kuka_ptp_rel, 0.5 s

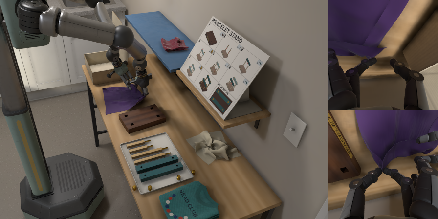R joints 78 20 -123 76 -36 -6 57, 582 -94 81, 18 19 -97, -2 98 19, 1, tips 0 -12 145, 23 77 145, 0 7 146, -23 77 145. L joints 75 6 -126 81 -61 -35 91, 530 106 73, 38 25 -89, -21 96 18, 30, tips 0 25 145, 23 -103 129, 0 -23 146, -23 -103 129. Torso joints 933. Base. Camera 81 -1495 1113, 33 72 -61, 92 -39 3

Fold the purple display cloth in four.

R: PTP_REL {A1 -0.11, A2 -0.04, A3 -0.04, A4 -0.10, A5 0.09, A6 -0.02, A7 -0.04}
R: GRIP(0.0)
L: PTP_REL {A1 -2.42, A2 4.31, A3 0.77, A4 2.61, A5 7.92, A6 -8.53, A7 -22.50}
